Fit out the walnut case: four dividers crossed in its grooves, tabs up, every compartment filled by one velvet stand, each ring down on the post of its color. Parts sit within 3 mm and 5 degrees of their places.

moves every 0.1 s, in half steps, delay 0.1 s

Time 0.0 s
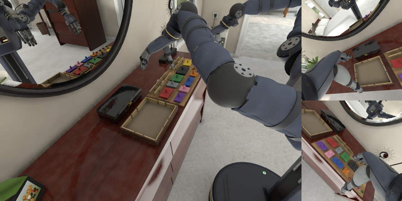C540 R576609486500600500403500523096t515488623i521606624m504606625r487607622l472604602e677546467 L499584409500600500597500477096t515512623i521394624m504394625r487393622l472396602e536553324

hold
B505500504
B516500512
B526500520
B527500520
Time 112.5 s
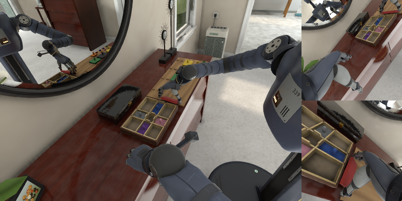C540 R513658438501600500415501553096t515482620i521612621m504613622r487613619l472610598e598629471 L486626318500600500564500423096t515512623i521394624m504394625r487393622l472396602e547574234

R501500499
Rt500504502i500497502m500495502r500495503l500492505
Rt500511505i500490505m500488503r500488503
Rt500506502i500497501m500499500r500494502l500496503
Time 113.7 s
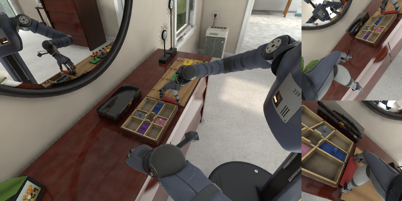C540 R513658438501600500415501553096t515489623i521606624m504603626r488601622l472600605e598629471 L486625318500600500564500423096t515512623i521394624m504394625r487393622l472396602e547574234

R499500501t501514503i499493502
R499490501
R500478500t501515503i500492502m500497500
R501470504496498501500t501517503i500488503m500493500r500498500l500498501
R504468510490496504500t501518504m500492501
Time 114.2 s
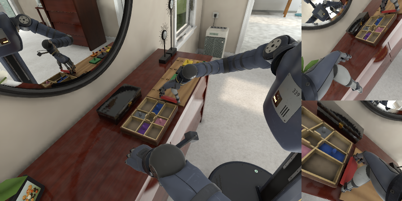C540 R513655438501600499415501553096t515491624i521605624m504604625r488600622l473599605e598627472 L486626318500600500564500423096t515512623i521394624m504394625r487393622l472396602e547574234

R507476516483492505500
R506488519479492506500
R508496520476492509500
R509500522476490509500t500517504i500491503
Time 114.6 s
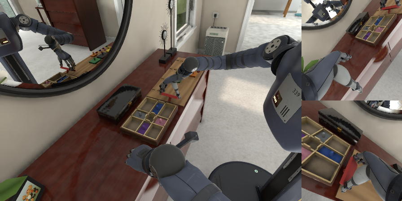C540 R514651441497599486412504548096t516490624i521604624m504603625r488598622l472598606e606624476 L486626318500600500564500423096t515512623i521394624m504394625r487393622l472396602e547574234

R508502523474490510500
R508502523474490510500e554472523
R508504523474490510500t499519504i500489503m500494500e550468521
R508504523474490510500e546472517
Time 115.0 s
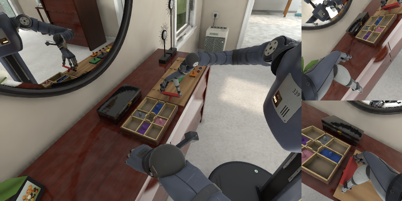C540 R515651445492594467408506540096t515490623i521605624m504603626r488598622l472598606e618618481 L486626318500600500564500423096t515512623i521394624m504394625r487393622l472396602e547574234

R508504523474490510500
R508504523474490510500
R508504523473490509500
R508504523473490509500
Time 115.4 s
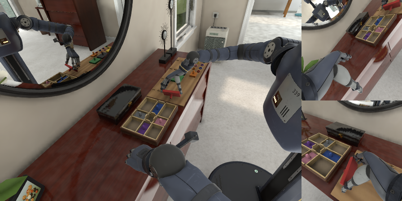C540 R517652449488585449405506531096t514490624i521605624m504603625r488598622l472598606e625614483 L486625318500600500564500423096t515512623i521394624m504394625r487393622l472396602e547574234

R508504523474490510500t502518504i499489503m500493501
R506506521476490509500
R506506521476490509500
R506506521473490509500
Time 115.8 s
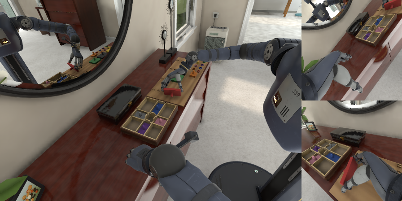C540 R518652454487573432403504523096t515490624i521605624m504603625r488598622l472598606e628617482 L486625318500600500564500423096t515512623i521394624m504394625r487393622l472396602e547574234

R506506519474490510500
R505504517478492509500
R504502513484494507500
R503502509489496502500
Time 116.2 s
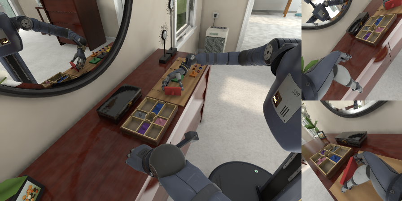C540 R520653457487559420401501516096t516490624i521605624m504603625r488598622l472598606e628625477 L486626318500600500564500423096t515512623i521394624m504394625r487393622l472396602e547574234

Rt499518504
R500500500499498501500
hold
hold
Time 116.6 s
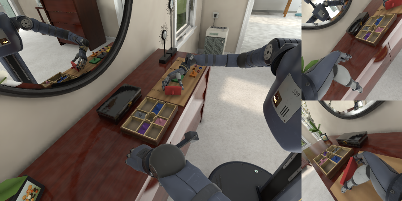C540 R520653458488555418401500514096t514490624i521605624m504603625r488598622l472598606e627626477 L486626318500600500564500423096t515512623i521394624m504394625r487393622l472396602e547574234

R500502500499500499500
R501506501
R501508501497500500500
R500506500497502500500
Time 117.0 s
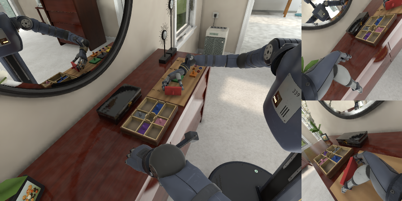C540 R520654458488555417401500514096t514490624i521605624m504603625r488598622l472598606e626627476 L486626318500600500564500423096t515512623i521394624m504394625r487393622l472396602e547574234

R500506500496502498500
R500506500497500500500
hold
hold
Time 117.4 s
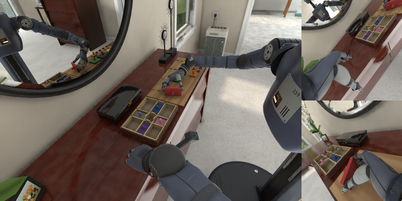C540 R520655458488553416401501515096t514490624i521605624m504603625r488598622l472598606e626628476 L486626318500600500564500423096t515512623i521394624m504394625r487393622l472396602e547574234

Rt502518504i500490503
hold
hold
hold
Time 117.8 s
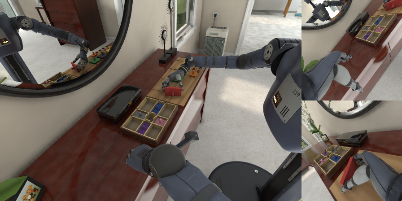C540 R520655458488553416401501515096t515490624i521605624m504603626r488598622l472598606e626628476 L486626318500600500564500423096t515512623i521394624m504394625r487393622l472396602e547574234

R500502500t500514503i500492502m500495500
Rt500505501i500498501m500498500
Rt500499500i500501500m500501500r500501500l500501500
Rt500499500i500503499m500503500r500503500l500502498
Rt500498500i500505498m500504500r500504500l500504498
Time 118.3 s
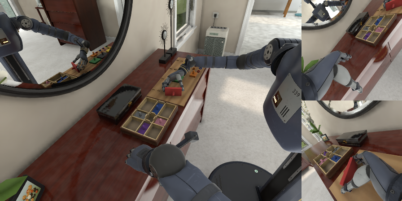C540 R520655458488553416401501515096t515487623i521606624m504603625r488599622l472599605e626628475 L486626318500600500564500423096t515512623i521394624m504394625r487393622l472396602e547574234

Rt500497499i500505498m500505499r500505500l500505497
Rt500492495i500508495m500509495r500514495l499512492
Rt500492496i500505497
Ri500503497l499509494
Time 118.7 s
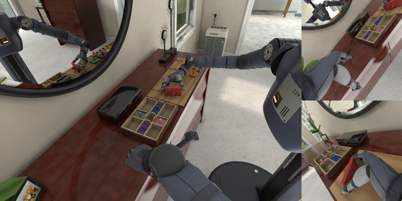C540 R520655458488553416401501515096t515480620i521612622m504611622r488610619l473604602e626628475 L486626318500600500564500423096t515512623i521394624m504394625r487393622l472396602e547574234

Ri500502498
Ri500503498l500503498
Ri500503497l499503498
Rt500501499i500504497
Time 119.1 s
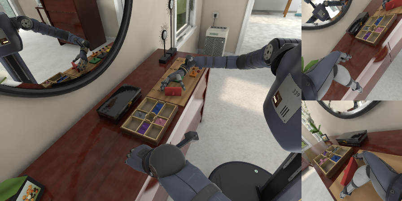C540 R520655458488553416401501515096t515479619i521610622m504614621r487615617l472610599e626628475 L486626318500600500564500423096t515512623i521394624m504394625r487393622l472396602e547574234

Ri500504497
Rt500501500
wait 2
Ri501504497
R501498501i501504497
R502490514i500504497
R503482524501500499500i500504497
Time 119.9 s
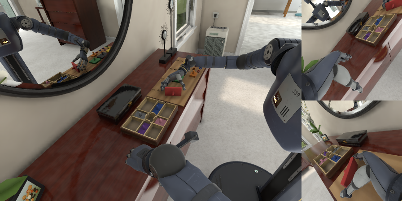C540 R520655458488553416401501515096t515480619i521610622m504614621r487615617l471612597e626628476 L486626318500600500564500423096t515512623i521394624m504394625r487393622l472396602e547574234

R504476521511500498500i500504497
R502472511523500498500i500503497
R500472500530500497500i500503497
R499476493531500495500i500504497
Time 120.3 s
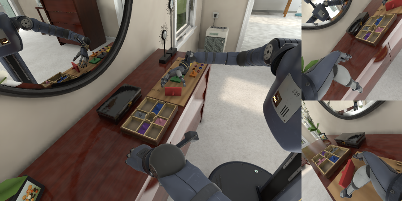C540 R520650463489562423401501515096t515480619i521610622m504614621r487615617l471612597e627620480 L486626318500600500564500423096t515512623i521394624m504394625r487393622l472396602e547574234

R499478490534500495500i501504497
R498478489535500497500i501504497
R498478486537498496500
R498476483537498496500i500504497
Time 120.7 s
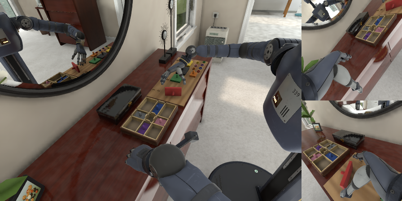C540 R520646461491580441401500515096t515480619i521610622m504614621r487615617l471612597e628610485 L486626318500600500564500423096t515512623i521394624m504394625r487393622l472396602e547574235

R498478483537500496500i500504497
R498480483537500496500i500504497
R499482484533500494500i500504497
R499486487528500495500i500504497
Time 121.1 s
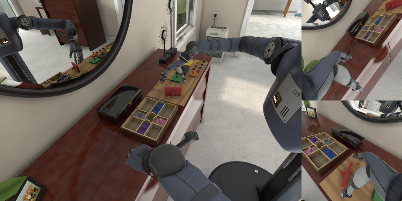C540 R520642458495594465401500514096t515480619i521610622m504614621r488615617l471612597e624605487 L486626318500600500564500423096t515512623i521394624m504394625r487393622l472396602e547574235

R499490490520500498500i500504497
R500494494513500499500i500504497
R500496497i500504497
Ri501504497
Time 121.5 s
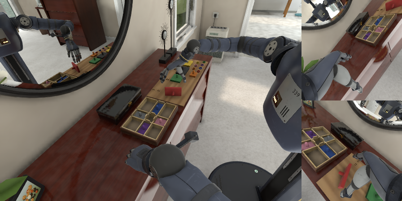C540 R520640457497598479401500515096t515480619i521610622m504614621r488615617l471612597e622606486 L486626318500600500564500423096t515512623i521394624m504394625r487393622l472396602e547574235

Ri501504497
Ri500504497
Ri500508496
Rt500501501i501506497r500498501
Rt500503502i502500500m501498502r499481503l501492505
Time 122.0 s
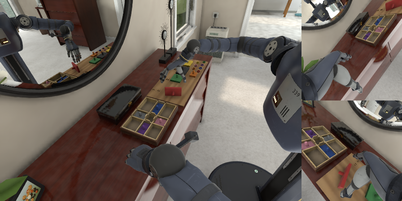C540 R520640457497598478401500515096t515480619i521614621m504614621r488615617l471612597e622606486 L486626318500600500564500423096t515512623i521394624m504394625r487393622l472396602e547574234

Rt500506504i502494503m502495504r501442491l503463510
Rt500507504i502493503m502493504r502433464l507434491
Rr503453449l506440460
Rm501497501r501484462l501470457
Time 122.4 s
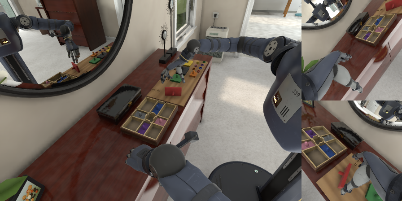C540 R520640457497598478401500515096t515487623i523606624m506607625r489542584l477543588e622606486 L486626318500600500564500423096t515512623i521394624m504394625r487393622l472396602e547574234

Rl502495475
Rr500500495
R500500500501500499500t500509501i500496501m500495500l501500496
R500500497504500499500t500516501i500489501m500488500
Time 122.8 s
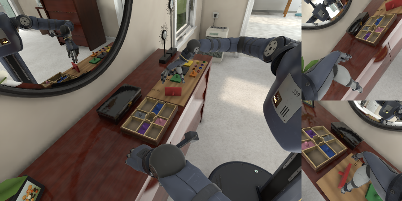C540 R520640457497598479401500515096t515490624i524604625m506605625r490540567l479539562e622606486 L486626318500600500564500423096t515512623i521394624m504394625r487393622l472396602e547574234

R499502493510500499500t500515501i500487501m500488500
R499504487516500499500t500513500i500489500m500488500
R496504484520500498500t500514500i500489500m500488500
R496504481523500495500t500514500i500489500m500488500
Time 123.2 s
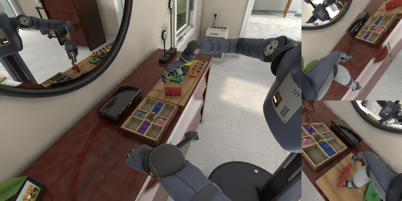C540 R519641455498599489401500515064t515510624i524588626m506588625r490540566l479539560e618608486 L486625318500600500564500423096t515512623i521394624m504394625r487393622l472396602e547574234

R498504480526500495500t500513500i500489500m500488500
R496504479527500497500t500510500i500489500m500488500
R498506480527500497500t500509500i500488500m500488500
R498506480526500495500t500503500i500488500m500489500
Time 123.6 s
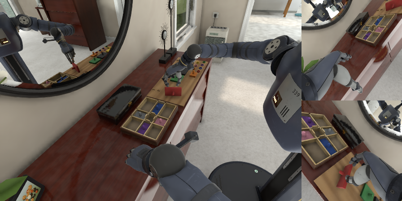C540 R519642452501600509401500515034t515524625i524573626m506573625r490540566l479539560e611613483 L486626318500600500564500423096t515512623i521394624m504394625r487393622l472396602e547574234

R498508480526500495500t500503499i500497499m500498499r500500499l500500499
R498508483527500497500t500501500i500496500m500498500
R499510484527500497500t500503499i500497499m500498499
R498510486524500497500t501509498i499493499m500494499r500500498l501501498
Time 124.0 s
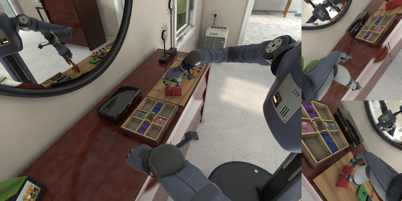C540 R518644449504596528401500515025t515527624i524566625m506567625r490540565l478539559e603617479 L486626318500600500564500423096t515512623i521394624m504394625r487393622l472396602e547574235

R498512486524500497500t500501500i500499500m500500501r500500501l501500500
R499512487524500497500t500504499i500498500m500499500r500500499l501500500
R500512489526500495500t499495502i501502501m500501501r500500501l500500501
R499512490526500495500t499497501r500500501l500500501
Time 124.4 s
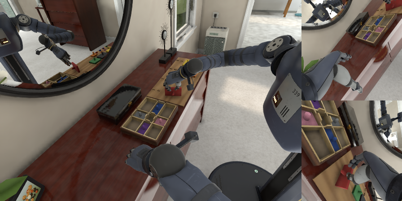C540 R518646447507589545401500515019t515531623i524563625m506565625r490540565l479539559e596621475 L486626318500600500564500423096t515512623i521394624m504394625r487393622l472396602e547574235

R499516490524500497500
R499516493524500497500i500501500
R500516494524500497500
R500518494521500496500
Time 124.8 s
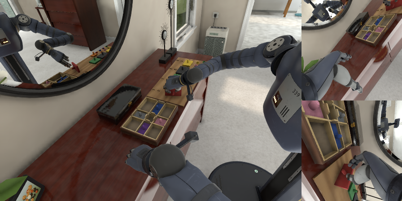C540 R518649446509579560401500515023t515528624i524565626m506566625r490540566l479539560e591624472 L486626318500600500564500423096t515512623i521394624m504394625r487393622l472396602e547574234

R502518496521500496500
R502516496521500496500
R502514496520500498500
R500512497517500498500
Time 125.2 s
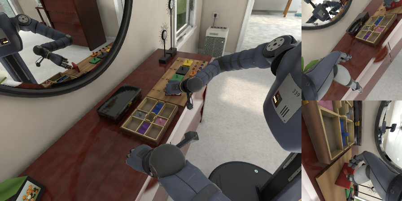C540 R518652445511569572401500515023t515528624i524565626m506566625r490540566l479539560e588626468 L486626318500600500564500423096t515512623i521394624m504394625r487393622l472396602e547574234

R499508499511500498500
hold
R500502500
hold
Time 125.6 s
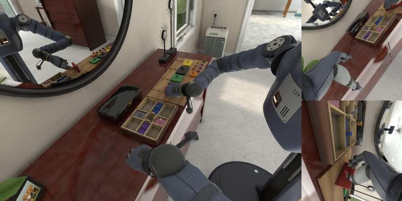C540 R518653445512565575401500515023t515528624i524565626m506566625r490540566l479539560e587626467 L486626318500600500564500423096t515512623i521394624m504394625r487393622l472396602e547574234

hold
R502510514
R503522527501498501500e519490518
R505524528
R504518521
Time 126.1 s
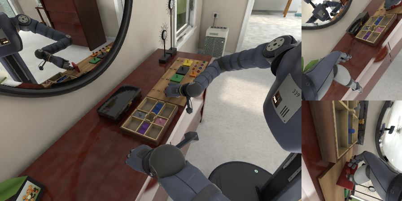C540 R519657449511564576401500514023t515528624i524565626m506566625r490540566l479539560e590625470 L486626318500600500564500423096t515512623i521394624m504394625r487393622l472396602e547574234

R502508511
R500502503
hold
R500500500t500504500i500495500m500495500
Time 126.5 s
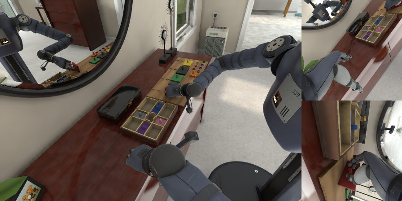C540 R519658451510564576401499514023t515528624i524565626m506566625r490540566l479539560e591625471 L486626318500600500564500423096t515512623i521394624m504394625r487393622l472396602e547574234

Rt500505500i500494500
Rt500505500i500494500m500494500
Rt500504500i500494500m500494500
Rt500504500i500494500m500494500
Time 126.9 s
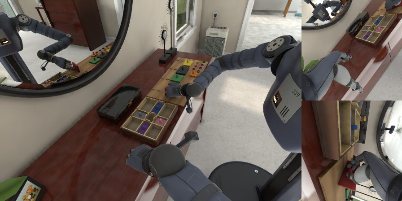C540 R519658451510564576401499514011t515533624i524558626m506559626r490540566l479539560e592625471 L486626318500600500564500423096t515512623i521394624m504394625r487393622l472396602e547574234

Rt500499500i500494500m500499500
Rt500502499i499498499m500498499
Rt501508498i499497498m500496498r500500499l500500499
Rt501513496i499497498m500495497r500500497l501500497
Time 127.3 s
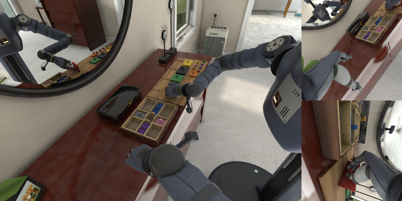C540 R519658451510564576401500514009t515533625i524555626m506557626r490540566l479539560e592625471 L486626318500600500564500423096t515512623i521394624m504394625r487393622l472396602e547574234

Rt501510497m500496498
Rr500500497l501501497
Rm499495498r500500497l501500497
Rr500500497l500500498
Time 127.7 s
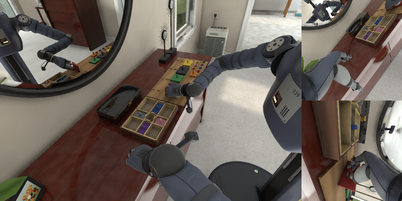C540 R519658451510564576401499514008t515534624i524555625m507558625r490540562l479539556e592625471 L486626318500600500564500423096t515512623i521394624m504394625r487393622l472396602e547574234

Rr500500497l500500498
hold
R500498500r500501498l500501498
R500490500499500499500
R500480500497500500500
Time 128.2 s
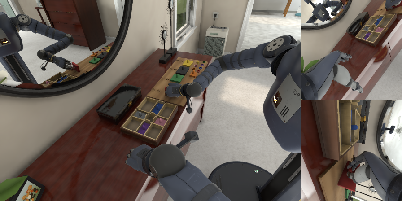C540 R519658451511565576401500514007t515534624i524555625m506558625r490540559l479540553e591625471 L486626318500600500564500423096t515512623i521394624m504394625r487393622l472396602e547574234

R500478503490500501500r500501499l500501499
R501482504482500501500
R503486506476500503500
R503488509473498503500r499501499
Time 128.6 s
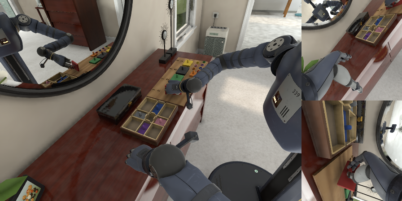C540 R519654451510572569401501514007t515534624i524555625m506558625r490541558l478541552e594622474 L486626318500600500564500423096t515512623i521394624m504394625r487393622l472396602e547574234

R502492511472498502500
R503492509470498503500
R503492509469500505500
R502492511467500503500
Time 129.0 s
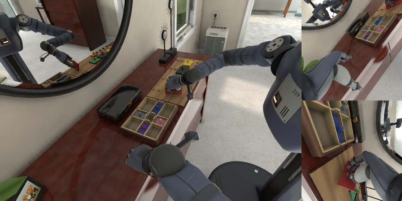C540 R519653452507585552401501512007t515534624i524555625m506558625r489542557l478541552e601619478 L486626318500600500564500423096t515512623i521394624m504394625r487393622l472396602e547574234

R502492511467498503500
R502494511467498503500t500509498i499496499r500501499l500501499
R502496511466498505500
R502496511466498505500
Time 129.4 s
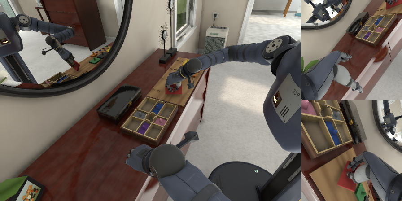C540 R520652454505595530401502511007t515534624i524555626m506558625r490543556l478542551e609613483 L486626318500600500564500423096t515512623i521394624m504394625r487393622l472396602e547574234

R504496510467498503500t500510497i499495498m500494498
R502498511467500503500
R502500511467500503500t501511496e535466514
R502502511467498503500t501512496m500493497
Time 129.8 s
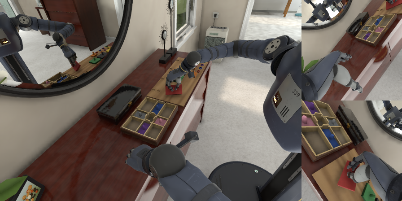C540 R520651455502600505401502510007t514534624i524555625m506558626r490543556l478542551e617607486 L486626318500600500564500423096t515512623i521394624m504394625r487393622l472396602e547574234

R502502511466498505500
R502504511465498503500
R502504511467498503500
R502506511467498503500
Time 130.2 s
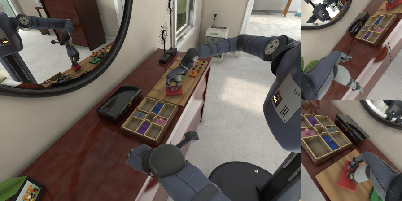C540 R520652456500598480400502508007t514535624i524555625m507558626r490543556l478542551e622602488 L486626318500600500564500423096t515512623i521394624m504394625r487393622l472396602e547574234

R504508510467500503500
R502506511466500505500
R501506510466498505500
R501506510467498503500
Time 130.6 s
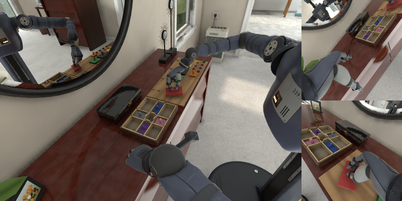C540 R521653458497590456400500507007t514535624i524555625m507558626r490543556l478542551e625601488 L486626318500600500564500423096t515512623i521394624m504394625r487393622l472396602e547574234

R503506509470500503500
R501506507473500503500
R501506504480500502500
R503504503487498501500
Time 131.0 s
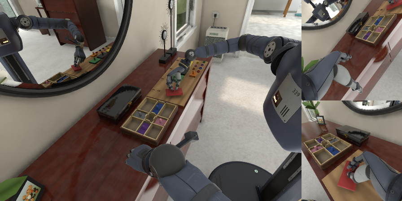C540 R521654459495579438400499507007t514535624i524555625m507558626r490543556l478542551e626605486 L486626318500600500564500423096t515512623i521394624m504394625r487393622l472396602e547574234

R501500501
R500500500499500499500
hold
hold
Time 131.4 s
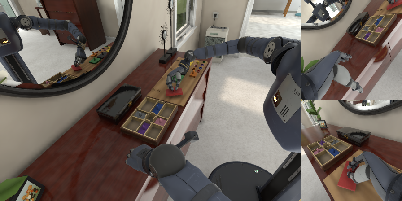C540 R521654459496576435400500506007t514535624i524555625m507558626r490543556l478542551e626606486 L486626318500600500564500423096t515512623i521394624m504394625r487393622l472396602e547574234

R500502500506500500500
R501504499511500500500
R500506497514500500500
R500506497513500502500
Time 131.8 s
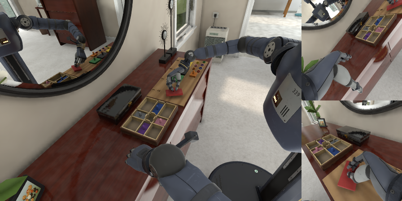C540 R521655459496580440400500506007t514535624i524555625m507558626r490543556l478542551e626605487 L486626318500600500564500423096t515512623i521394624m504394625r487393622l472396602e547574234

R500510500510500502500
R500512500t502509498i499497499m499494497
Rt501503499i500499500m500498499
Rt500499500i500501500m500501500
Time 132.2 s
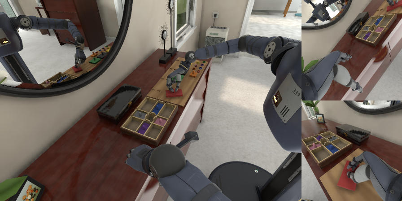C540 R521658459495583444400498506007t515534624i524555625m506557626r490543556l478542551e626605487 L486626318500600500564500423096t515512623i521394624m504394625r487393622l472396602e547574234

Rt499498500i500502500m500503500
Rt499497500i500503500m500504500
Rt500496500i500504500m500504500
Rt500495500i500509500m500507500r500498503l501498503
